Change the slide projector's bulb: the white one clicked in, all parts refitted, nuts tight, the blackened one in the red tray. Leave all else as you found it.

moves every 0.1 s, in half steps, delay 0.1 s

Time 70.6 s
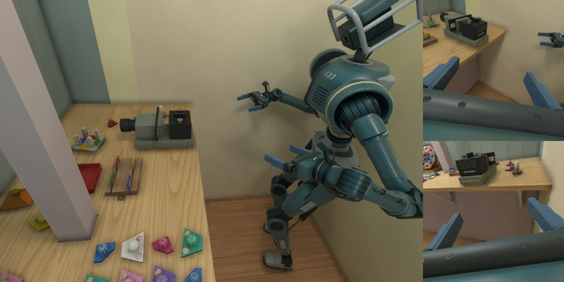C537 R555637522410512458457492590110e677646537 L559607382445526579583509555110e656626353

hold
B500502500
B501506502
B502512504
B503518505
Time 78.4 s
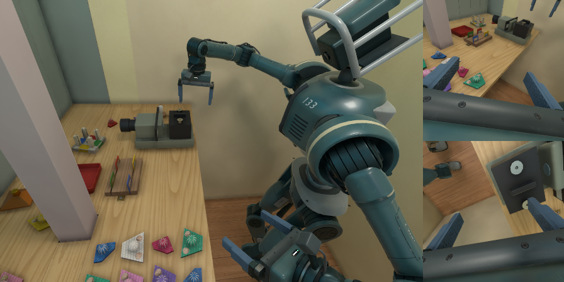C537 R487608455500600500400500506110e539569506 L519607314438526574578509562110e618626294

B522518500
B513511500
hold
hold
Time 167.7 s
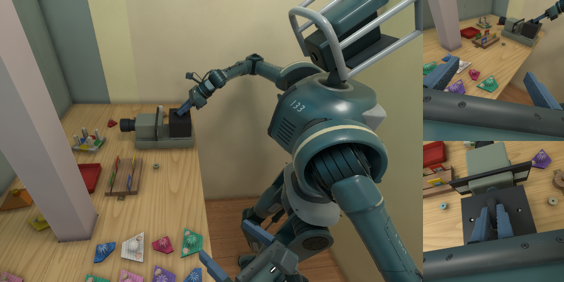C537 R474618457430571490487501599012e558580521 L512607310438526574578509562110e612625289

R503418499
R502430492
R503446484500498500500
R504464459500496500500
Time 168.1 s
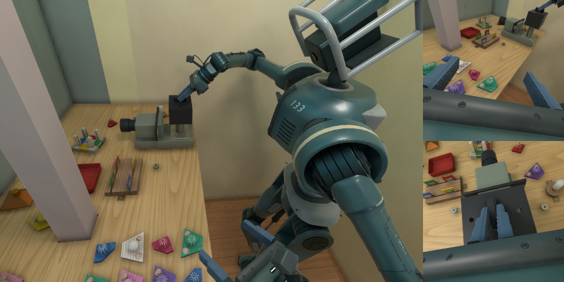C537 R474602456430571490486500599012e556575520 L512607310438526574578509562110e612625289

R507474431500496500500
R509484409500494500500
R513492397499490502500e433482454
R514500393499488502500
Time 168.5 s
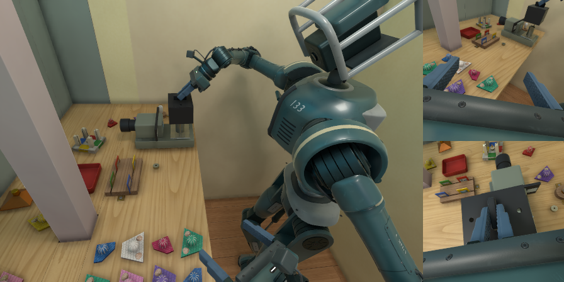C537 R476597440431571487482500598012e543572512 L512607310438526574578509562110e612625289

R514506395500488500500
R513522404500488500500
R510540413499488502500
R510562428500488500500
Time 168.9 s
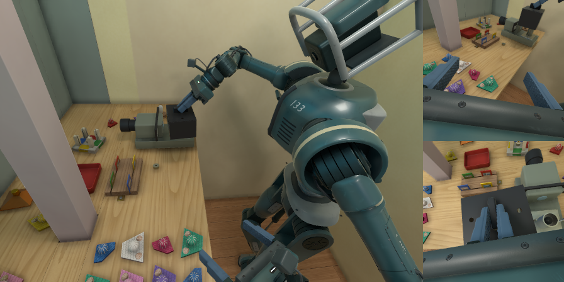C537 R479600418432571481473500596012e529573500 L512607310438526574578509562110e612625289

R506578441500488500500
R505590456500488500500
R503594470500490500500
R502586482500492500500
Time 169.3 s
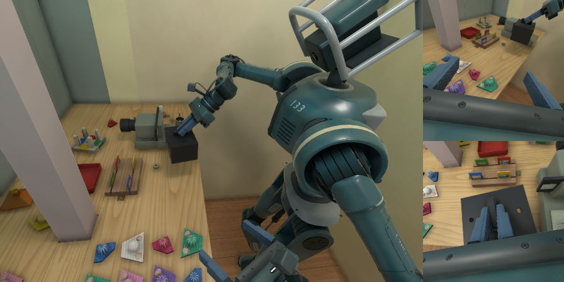C537 R480618406434571475465500594012e525583494 L512607310438526574578509562110e612625289

R501574490498494499500
R501554496
R502538501500498500500
R500524500
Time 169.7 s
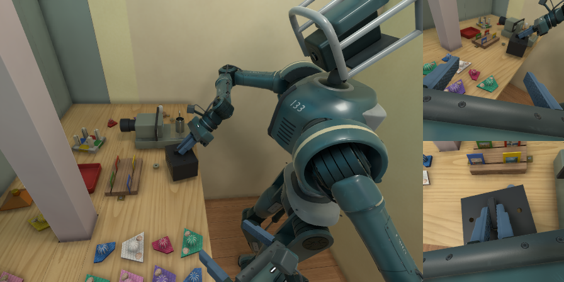C537 R481632404435571472462501592012e526590493 L512607310438526574578509562110e612625289

R500516500
hold
hold
hold
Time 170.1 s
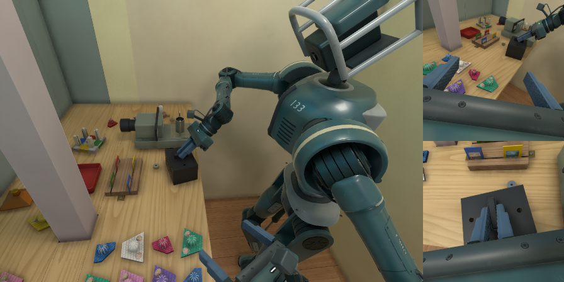C537 R481636404435571472461501592012e526592493 L512607310438526574578509562110e612625289

R500500500500500500510
hold
hold
hold
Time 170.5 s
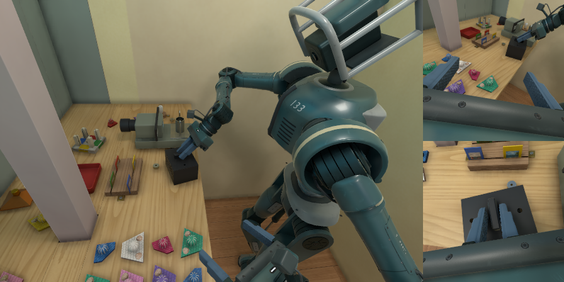C537 R481635404435571472461501592022e526592493 L512607310438526574578509562110e612625289

R504496501
R510490503
R514478509
R516464517500502500500
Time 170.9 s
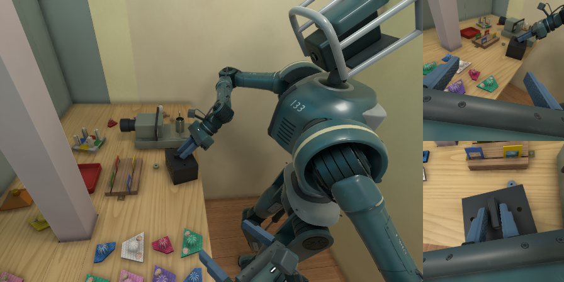C537 R482634405435571472461501592022e527590494 L512607310438526574578509562110e612625289

R516458536500506500500
R517458560500508500500
R512462581500512500527
R506474596500514500500
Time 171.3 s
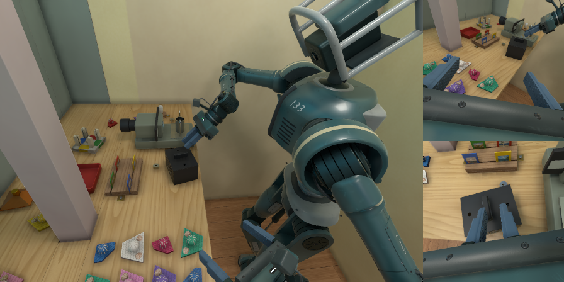C537 R486625415434571475466501594022e534585504 L512607310438526574578509562110e612625289

R500486602500516500500
R497494604501516498500
R496500601501516498500
R493502603500516500500
